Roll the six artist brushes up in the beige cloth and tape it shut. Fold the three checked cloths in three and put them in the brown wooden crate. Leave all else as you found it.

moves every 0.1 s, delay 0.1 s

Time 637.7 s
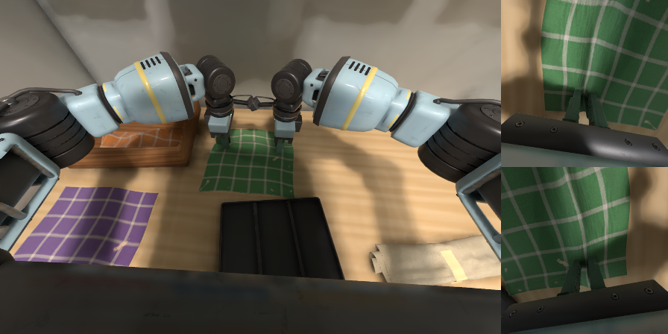C555 R523609342499600500509500600012e583551294 L482608346500600500491500400011e419551301 E503555

R501504500500500499496 L499504500500500500497
hold
R501504500500500500496 L499504500499500500497
L499505500
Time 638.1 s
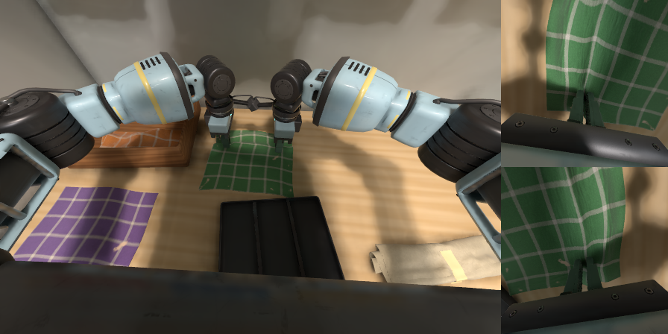C555 R523609342500600500509500600004e583551294 L482608346500600500490501400002e419552301 E503555

R502503501
R502504501
hold
L499504500
hold
hold
L499505500
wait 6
L499504501
hold
L499505500
hold
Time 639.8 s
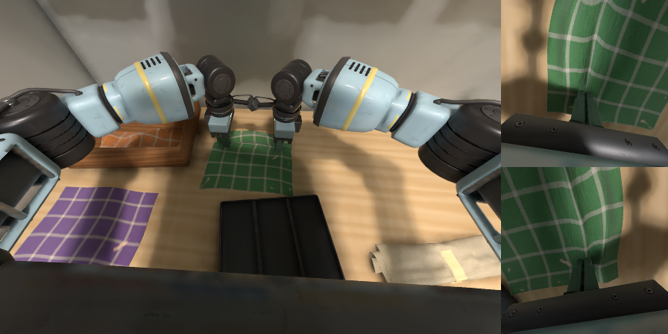C555 R523609342499600501509500600002e583551294 L482608346501600500490500400002e420552301 E503555

hold
R502505500
hold
R502504501 L499504500
R502504501499500499500
L499505500
hold
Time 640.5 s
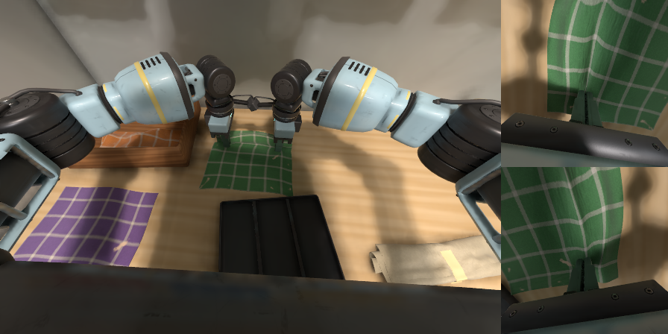C555 R523609342499600500509500600002e583551294 L482608346501600500490500400002e420552301 E503555

hold
hold
hold
hold
hold
hold
hold
L499504500
hold
L499505500
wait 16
L499504500
hold
L499505500
hold
hold
L499502501500500500507
L499503501500500501515
hold
L499502500499500500509
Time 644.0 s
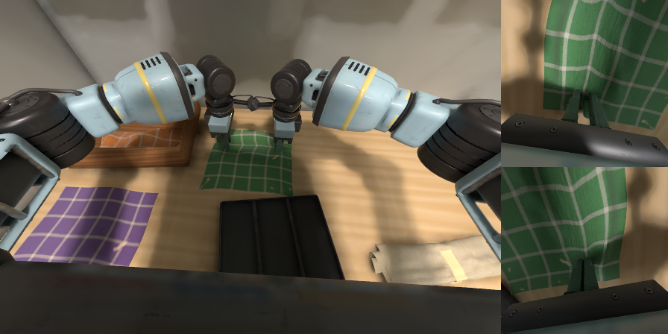C555 R523609342499600500509500600002e583551294 L482608346500600500490500400017e420552301 E503555

L499501500
L499499500500499500500
L501492499500499501500
L503483498
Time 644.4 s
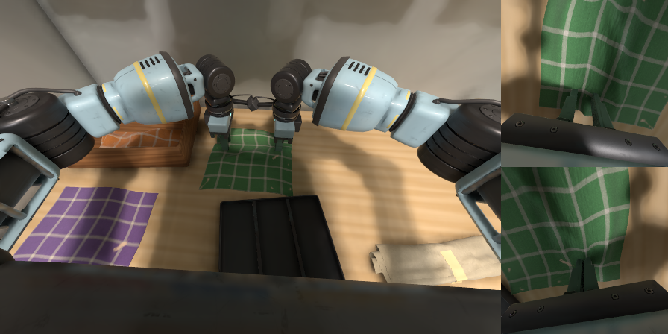C555 R523609342499600500509500600002e583551294 L482606346500600500491500400026e419551301 E503555

L504478496
L505479494500499500500
L512486486500498498500
L520491478501498496497
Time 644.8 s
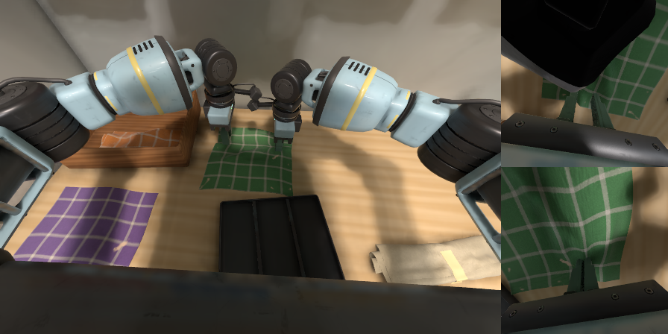C555 R523609342499600500509500600002e583551294 L485598342501600500492500400026e419548301 E503555

L523494473501498496497
L524494472501498495500e499498500
L525495472501498495500
L524495472501498495500
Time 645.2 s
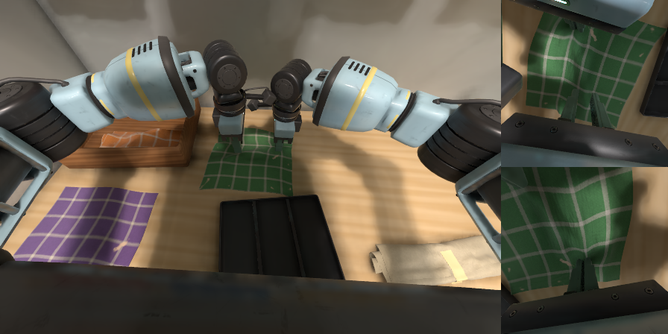C555 R523609342499600500509500600002e583551294 L495595330507600503496503400023e419547301 E503555

L524494472501498495500
L524495473501498496497
L525500475500498496500
L527505476499497495500
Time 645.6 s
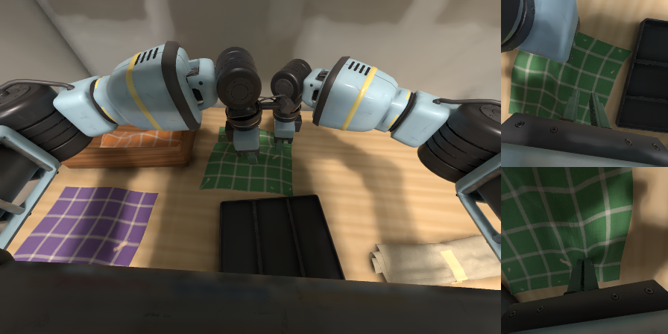C555 R523609342499600500509500600002e583551294 L506594318514599505499505400020e422549302 E503555

L527507477498497495500
L527507477498498495500
L527506478498498495500
L526507478498498495497e515505501
